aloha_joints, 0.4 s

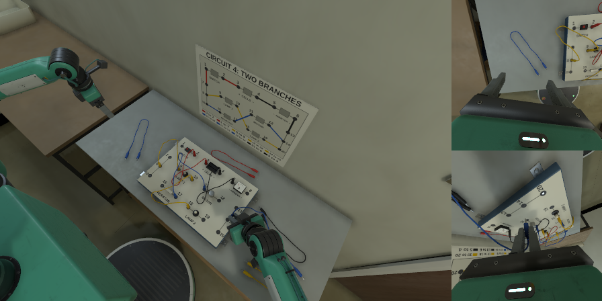R joints 74 73 -89 128 90 -43 -13, 473 -211 118, 22 60 -77, -90 44 8, 10. L joints 76 83 -60 122 -88 95 -156, 466 423 255, 17 -5 -98, -25 -97 0, 90. Torso joints 596. Base. Camera 262 -276 898, 45 28 -84, 61 -79 6
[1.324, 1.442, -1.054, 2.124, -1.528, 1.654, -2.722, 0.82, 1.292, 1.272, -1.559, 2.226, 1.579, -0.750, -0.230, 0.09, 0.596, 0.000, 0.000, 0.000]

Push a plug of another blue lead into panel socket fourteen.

[1.324, 1.443, -1.054, 2.124, -1.528, 1.654, -2.722, 0.82, 1.225, 1.259, -1.587, 2.247, 1.409, -0.642, -0.218, 0.00, 0.596, 0.000, 0.000, 0.000]
